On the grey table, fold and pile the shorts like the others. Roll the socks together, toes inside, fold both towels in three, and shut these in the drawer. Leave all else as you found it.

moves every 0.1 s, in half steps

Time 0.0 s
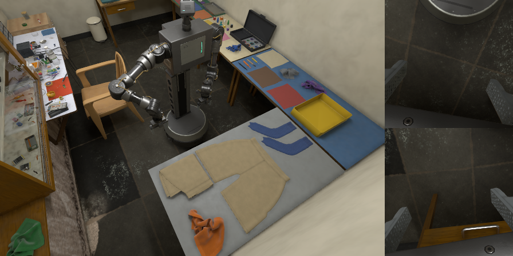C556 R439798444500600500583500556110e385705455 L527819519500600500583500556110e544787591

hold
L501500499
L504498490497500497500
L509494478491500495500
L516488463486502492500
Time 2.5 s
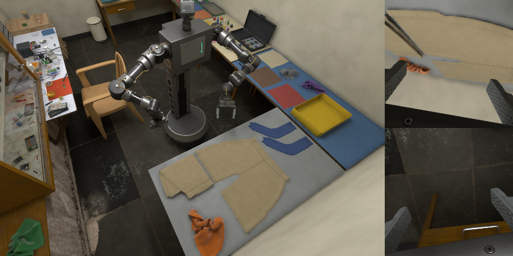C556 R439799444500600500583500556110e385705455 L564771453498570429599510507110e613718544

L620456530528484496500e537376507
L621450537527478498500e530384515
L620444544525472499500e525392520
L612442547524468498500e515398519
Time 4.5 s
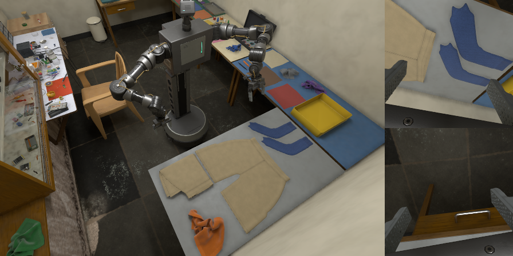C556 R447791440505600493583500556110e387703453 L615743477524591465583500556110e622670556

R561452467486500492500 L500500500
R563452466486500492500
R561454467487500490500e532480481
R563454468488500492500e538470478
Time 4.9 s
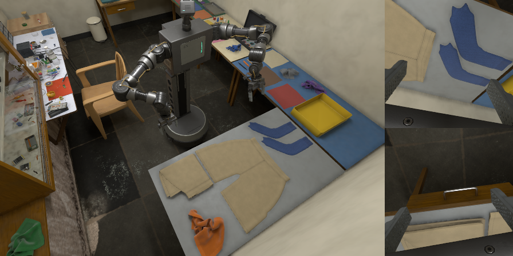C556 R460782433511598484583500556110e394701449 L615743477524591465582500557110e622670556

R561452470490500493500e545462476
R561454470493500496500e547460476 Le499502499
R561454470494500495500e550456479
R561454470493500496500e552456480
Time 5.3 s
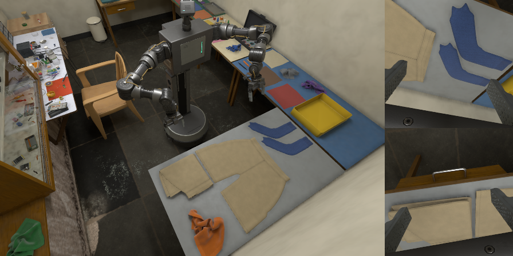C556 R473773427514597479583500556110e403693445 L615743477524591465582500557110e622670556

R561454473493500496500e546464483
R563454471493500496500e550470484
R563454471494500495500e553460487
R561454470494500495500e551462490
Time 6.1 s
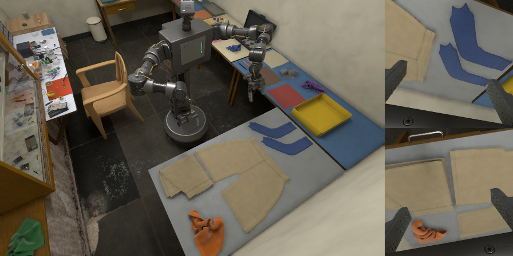C556 R498754415520593470583500556110e424679440 L615743477524591465582500557110e622670556

R563456471493500496500e549478497
R564454473493500496500e551478498
R563456474494500495500e550480500
R550464479494500495500e540482502
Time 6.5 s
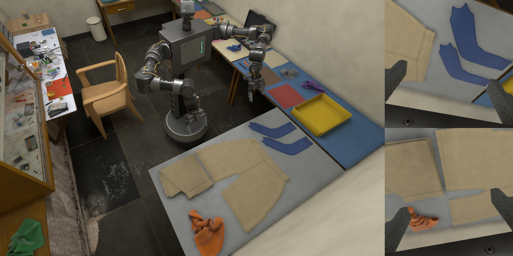C556 R511745410523591467583500556110e434675440 L615743477524591465582500557110e622670556

R538472483
R520484491
hold
hold
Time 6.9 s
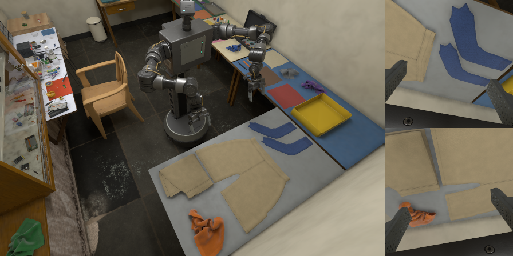C556 R514743408524591465583500556110e439673440 L615743477524591465582500557110e622670556

hold
hold
R500508500499494501460 L501508496501506499460
R500516500499486504460 L501516490503514494460
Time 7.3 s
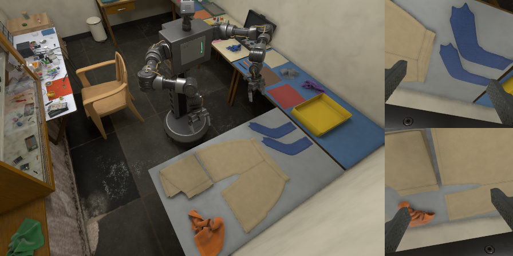C556 R514744409524591466581501558108e438673440 L615744477524591465584499554110e622670555

R500528500502480507460 L501526484504522493460
R501534499503474508460 L502532480507528490460
R501538499503470508465 L505538477507530490460
R500536500502470510500 L505538477507532490472
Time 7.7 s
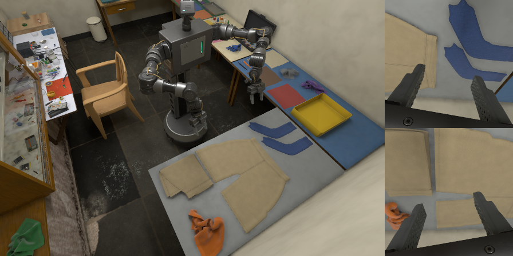C556 R514750408524593472569504572059e439676440 L616750473523591465592491537057e621673553

R497538500502470510500 L504538479507530490500
R500536500502470510500 L502536477507530490500
R500538500503470508500 L502536477508532488500
R499538499503470508500 L502536477508532488500
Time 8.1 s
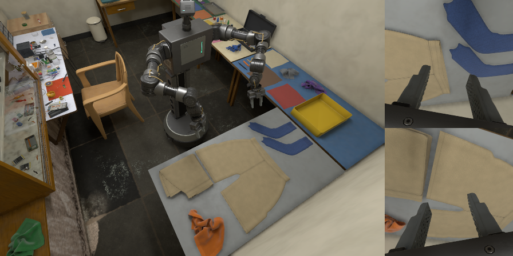C556 R514758408523595478552507585051e440680439 L617758468522591465597483515051e619678549

R499536499503470508500 L504536479507530490500e485512478
R500536500502470510500 L504536479507530490500
R500536500500472508500 L504536479507530490500
R500536500500472508500e520510499 L502538477507532490500
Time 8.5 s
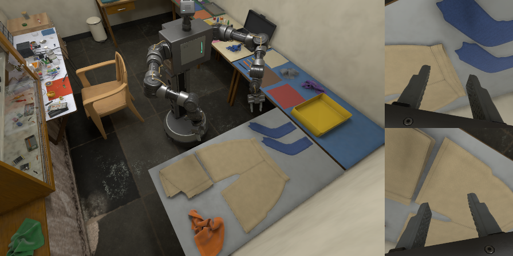C556 R514765408521596484533509594051e443683439 L618765464521591465597476493051e616681544

R499538499503470508500e521506501 L505538477507532490500
R497538497503470508500 L504536479507530490500
R499538499502470510500 L504536479507530490500
R497536500502470510500 L502536477505532489500
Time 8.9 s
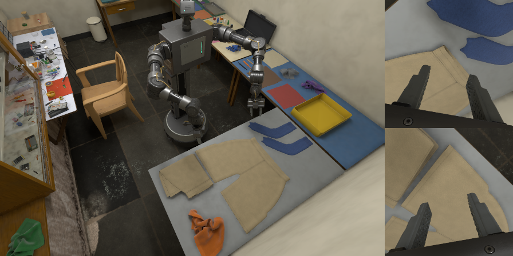C556 R514772408518598489515508599051e448685439 L618772459520592465592471474051e613685540

R499536501502470510500 L504538479508532488500
R499536499502472510500 L504536479507530490500
R499538499502472510500 L502536477507530490500
R497538497502470510500 L504538479507530490500
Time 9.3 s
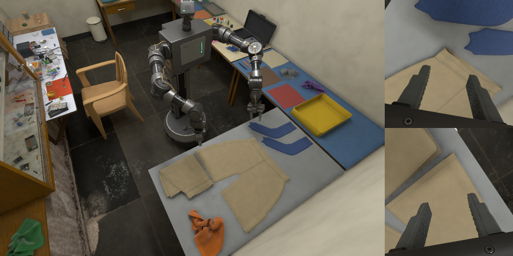C556 R513780407513599494494507600051e454688440 L619780455519592466582466453051e608690535

R499536499503470508500 L502536477505532489500
R499536499503470508500 L504536479505530489500
R497536500502470510500 L504538479508530488500
R497536497500470508500 L505536477508530488500
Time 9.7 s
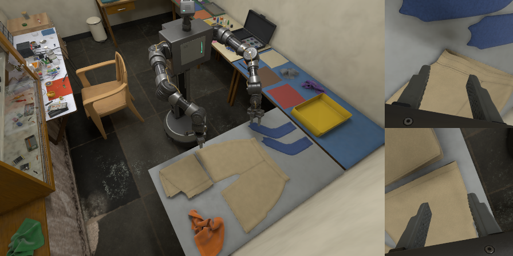C556 R513788407507600498470504595051e461692441 L620788450519593467565463433051e602696530

R497536497500472508500 L504536479507530490500e464548477
R497536497502472510500 L504536479507530490500e458552480
R499528499502476507500 L502532483505526491500e460548481
R500520500500482506500e523522508 L502520486504518493500e461536486
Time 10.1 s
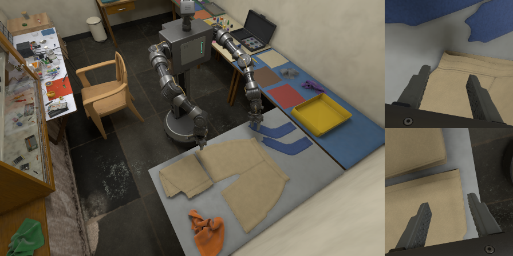C556 R513794407502600500454501589051e469696443 L621795446518593468549463421051e593706525

R499510501500490503500 L500510494501508496500
R499504501
hold
L501498499500500500500
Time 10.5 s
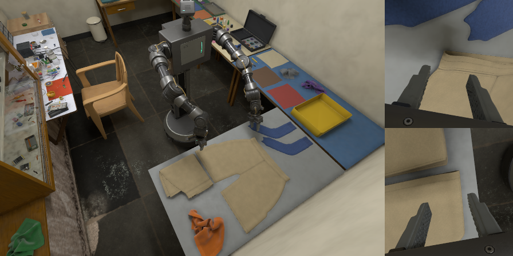C556 R512796407501600500450500587051e470698444 L621796446518593468546463419051e591708524

hold
L500500500
hold
R499500501 L500498503
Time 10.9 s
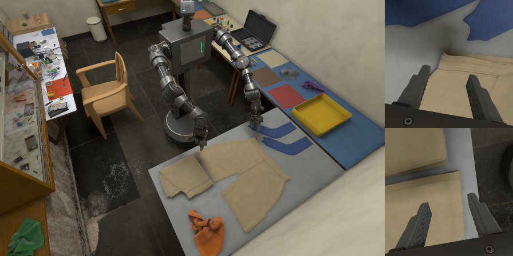C556 R512796407501600500450500587051e470698444 L621796445518593468545463419051e591708524

R499500504 L499498504 B502500500
R499500504 L497500506 B503500500
R499500504 L497502506 B503500499
R495500506 L496502507 B504500499
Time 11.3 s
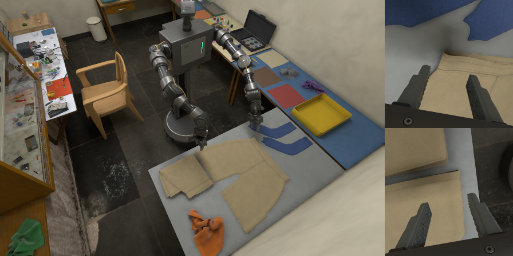C556 R513796406501600500450500587051e470698443 L621796445518593468545463419051e593707524

R493498510 L495498509 B505500499
R495500511 L495498511 B505500499
R496500513 L493500513 B506500499
R493500513 L495500514 B507500499
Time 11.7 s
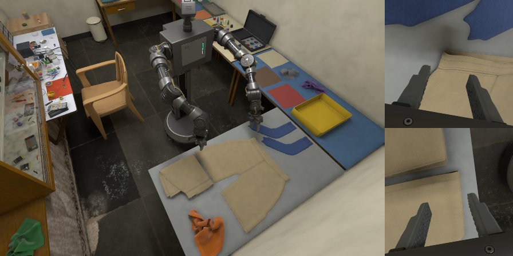C556 R512796407501600500451501587051e468697440 L620796445518593468545463419051e598705524

R493500513 L493500516 B508500499
R492500514 L492500517 B508500499
R493498516 L491500519 B509500498
R492498517 L489500520 B509500498
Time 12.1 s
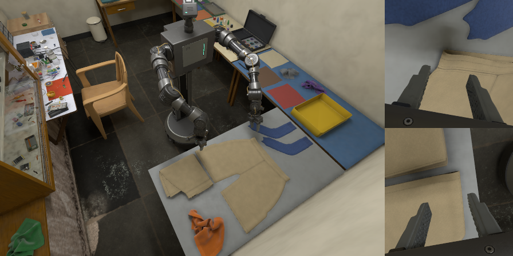C556 R512796406501600500451501587051e466696436 L620796445518593467545463419051e604703523

R491500519 L491500522 B510500498
R491500522 L492500523500498500500 B511500499
R491500522 L491500524 B512500498
R491500522501498501500 L488500524 B512500498
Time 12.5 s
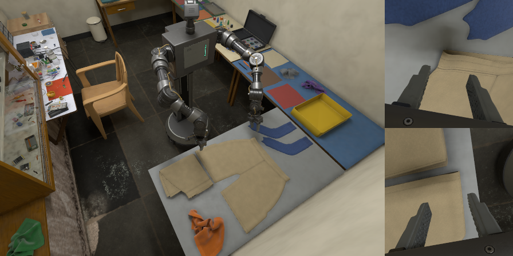C556 R512796406501600500451501587051e464696431 L620796445519593467545463419051e611701521

R489500523 L488500524 B513500498
R489500526 L488500527 B513500498
R488500527 L488500530 B514500498
R488500527 L487500532 B514500498
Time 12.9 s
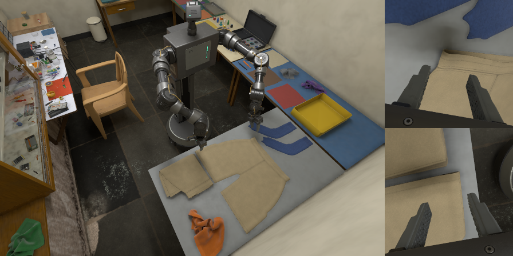C556 R512796406500600500451500587051e463695426 L620796445518593467545462419051e618699519

R488500527500498500500 L488500530500498500500 B514500498
R488500527 L487500529 B515500498
R487498529 L485498530 B516500497
R487500529 L485500533 B516500497
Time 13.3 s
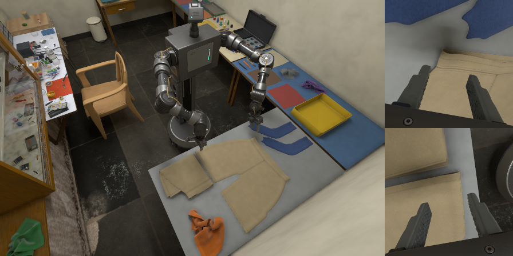C556 R512796406500600500451500587051e461695420 L620796444518593467545462419051e625698516

R485500530 L485502533e516492515 B516500497
R487500532 L487500534e513488512 B516500498
R487500532500498500500 L486500536501498501500 B516500498
R487502532 L484500537 B517500497
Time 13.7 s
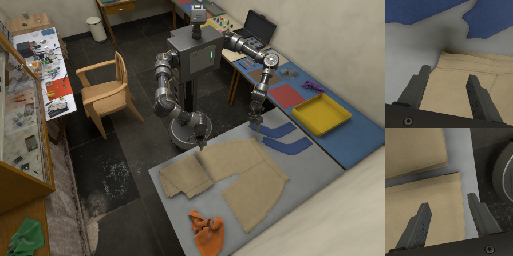C556 R512796406500600500451500587051e460694414 L620796444518593468545463419051e631696512

R487500532 L486500536 B517500497
R485500530e486494498 L485500533500500500500 B517500497
R485500533500498500500e487494499 L486500536 B517500497
R485498533e487494499 L484498537500498500500 B518500497
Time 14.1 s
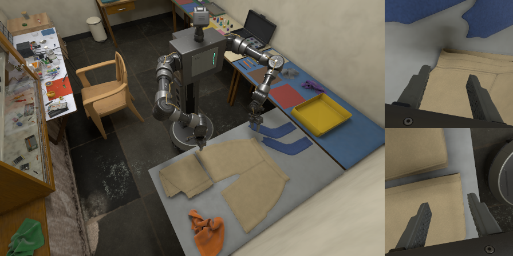C556 R512796406500600500451501587051e460694408 L620796444518593467545463419051e638696507

R488498533 L484500537 B518500498
R488500530 L486502536 B517500498
R487500532 L486500536 B517500497
R485500533500498500500 L486500536 B517500497
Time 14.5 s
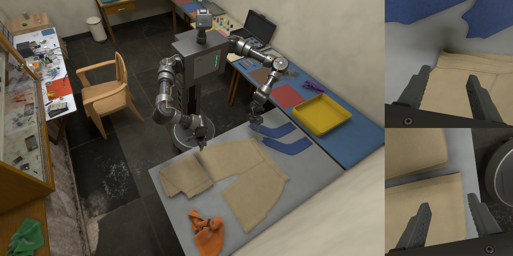C556 R512796406500600500452501587051e460694401 L620796444518593467545463419051e644696502

R485498533 L484498537500498500500 B518500497
R487500532 L486500536e507494504 B517500497
R487500532 L486500536 B517500497
R487500532 L487500534 B516500498
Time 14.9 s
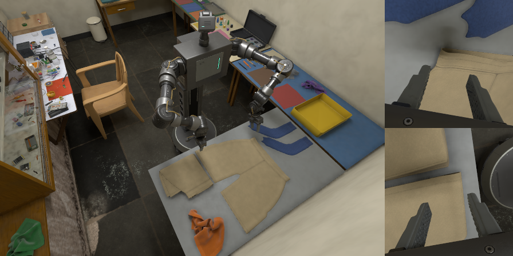C556 R512796405501600499452501588051e461694395 L620796443518593467545463419051e649695496

R487500532500498500500 L486500536500498500500 B516500498
R488500530 L486500536 B516500497
R488500530 L485500533 B516500497
R488500527 L487502532 B516500498
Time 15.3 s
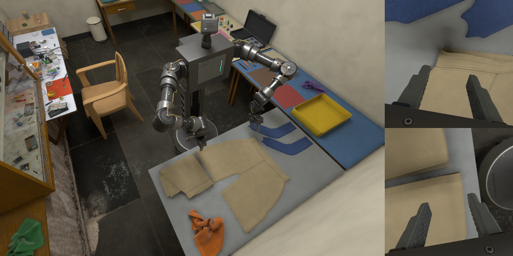C556 R512796406501600499452501587051e462695390 L620796443518593467545463419051e653695490

R488500527503498500500 L487502532 B515500498
R488500527 L487500532500498500500 B514500498
R488500530 L488498530 B514500498
R488500527e503496500 L488498530 B514500498
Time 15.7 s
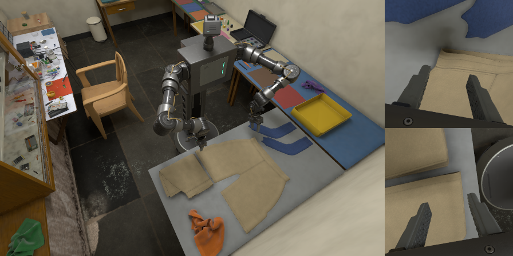C556 R512796406501600501451500587051e463696385 L620796444518593467545462419051e656696484

R489500523e503496500 L488500527 B514500497
R491500522500498500500 L489502526 B513500498
R492500523 L491500524 B512500498
R492498523 L489498526500498500500e493492490 B511500498
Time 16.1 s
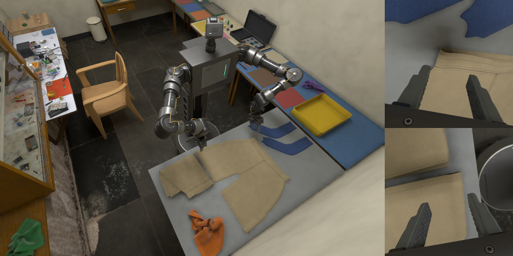C556 R512796405501600500451500587051e466696380 L621796443518593467545463419051e659697478

R491498522 L491498524e494496492 B511500498
R491500522 L491500522e493500493 B510500499
R492502517 L492502520 B510500499
R495500517500498500500 L492500520 B509500499
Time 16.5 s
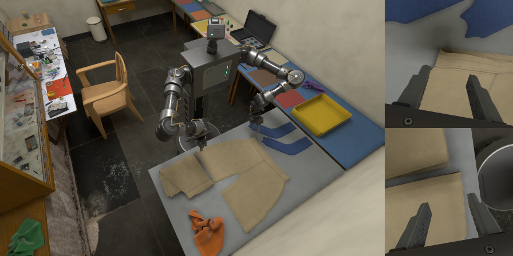C556 R512796405501600500452500587051e467696376 L621796443518593467545462419051e659696472

R495498514 L494500519 B508500499
R495498514 L494500519 B508500499
R493500513 L493500516 B507500499
R495500511 L495500511 B506500499
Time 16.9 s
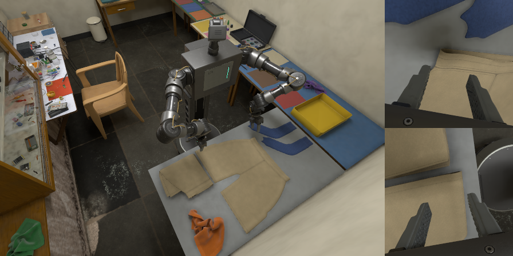C556 R512796405501600500451500587051e469697373 L621796443518593467544463419051e660697468

R495500511 L495500511500498500500 B505500499
R496500510 L495498511 B505500499
R497500509 L496500510 B504500499
R499500507 L499500507 B503500500
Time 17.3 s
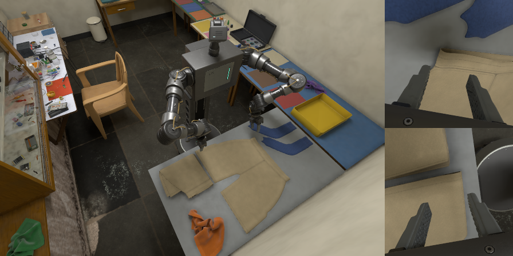C556 R512796405501600500451500587051e470697372 L621796443518593467545462419051e660697464

L499500507 B502500500
B502500500
R500500503 L500500503
hold
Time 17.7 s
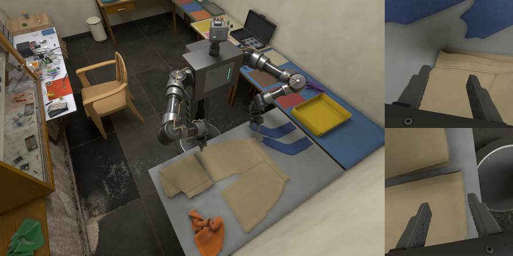C556 R513796405501600500451500587051e471697371 L621796443518593467545463419051e660697463

hold
hold
R500506500 L502506489506500503500
R501514499 L506514476511500505500
R503524497 L509526462517500511500
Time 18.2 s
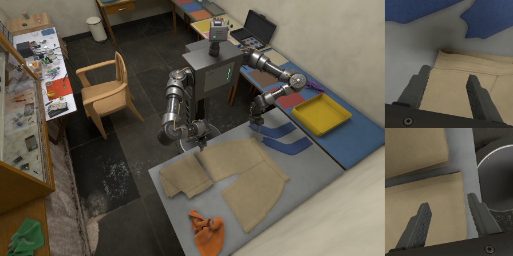C556 R513797405501600500451500587051e471699371 L622797441517594471546466418051e662697465

R504532496 L510536457523500513500
R503538497 L510540457527498515500
R503542497499498501500 L506540464527500515500
R503544497 L501542473526500516500
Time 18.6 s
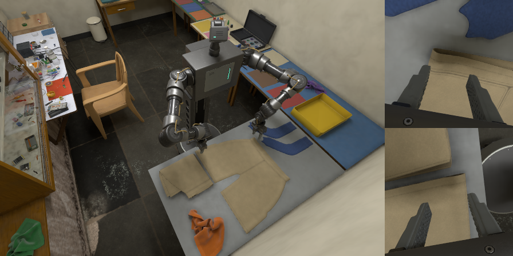C556 R513805405500600500451500587051e471705372 L623805433507599488548486414051e662701466

R503546497 L501544482525500515500
R501550499 L501546487516498509500
R500552500 L500546492507500504500e480526484
R500546500 L498542496e484522488
